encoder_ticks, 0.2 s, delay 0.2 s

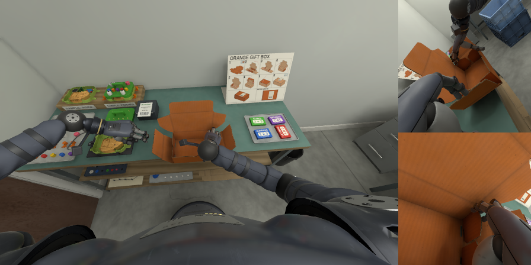R joints 20 21 -58 115 -12 -99 76, 439 -87 61, 6 -2 -100, 93 -35 6, 96, tips 15 -33 109, 21 125 111, 4 133 107, -12 122 112, -28 117 92. L joints 46 69 -62 104 119 -54 -78, 448 237 158, 11 -21 -97, -1 98 -21, 63, tips 15 -9 124, 24 -86 125, 6 -88 125, -10 -40 66, -22 -39 59. Torso joints 770. Base. Head -6 56. Camera 119 -7 670, 56 -6 -83, -10 -99 0
2276,2289,1391,3359,1914,918,2911,96,15,-33,109,21,125,111,4,133,107,-12,122,112,-28,117,92,2575,2833,1342,3226,3401,1428,1162,63,15,-9,124,24,-86,125,6,-88,125,-10,-40,66,-22,-39,59,770,0,0,2048,1980,2684

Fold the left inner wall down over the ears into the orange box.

2274,2292,1396,3356,1927,923,2909,96,15,-33,109,21,125,112,4,127,110,-12,121,112,-29,118,92,2429,2782,1396,3053,3615,1394,870,62,15,-9,124,24,-86,125,6,-86,125,-10,-40,66,-21,-39,60,770,0,0,2048,1979,2684
